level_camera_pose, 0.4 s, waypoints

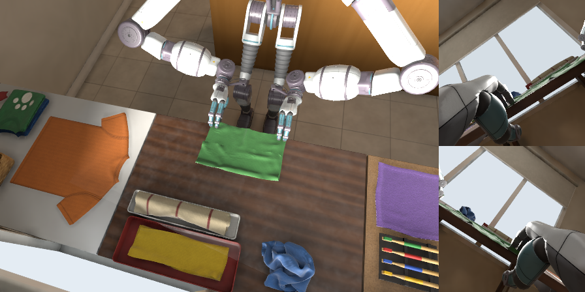R -78 1045 644, -20 65 -74, -16 -76 -63, 54, tips 21 23 154, 30 97 155, 5 98 155. L 198 1045 571, -20 65 -74, 17 76 62, 53, tips 22 -23 153, 30 -96 155, 6 -98 155. Base. Camera 1812, -6 89 45, 100 7 0
R481761411480565426484424437054t500500500i500500500m500500500 L549761393480565426517576562053t500500500i500500500m500500500 B500500500

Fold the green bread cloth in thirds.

R480761410479559422486419443042t500507499i500493498m500497499 L549761392479558422515581556045t500496500i499504500m500501500
